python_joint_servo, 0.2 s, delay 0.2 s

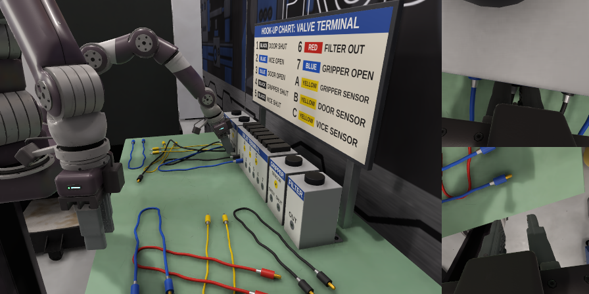R joints 52 6 22 117 0 35 -42, 249 -432 164, 0 0 -100, -18 -98 0, 30. L joints -3 55 6 79 -4 17 5, 628 166 49, 37 0 -93, -2 -100 -1, 15. Torso joints 735. Base. Camera 345 -841 448, 23 91 -35, 97 -25 -1
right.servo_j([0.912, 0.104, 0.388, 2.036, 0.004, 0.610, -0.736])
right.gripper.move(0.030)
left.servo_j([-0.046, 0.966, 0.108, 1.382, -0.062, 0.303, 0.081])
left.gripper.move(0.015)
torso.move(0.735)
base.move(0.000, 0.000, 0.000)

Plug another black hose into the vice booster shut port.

right.servo_j([0.913, 0.103, 0.389, 2.037, 0.005, 0.610, -0.739])
left.servo_j([-0.047, 0.959, 0.111, 1.388, -0.064, 0.295, 0.084])
left.gripper.move(0.030)
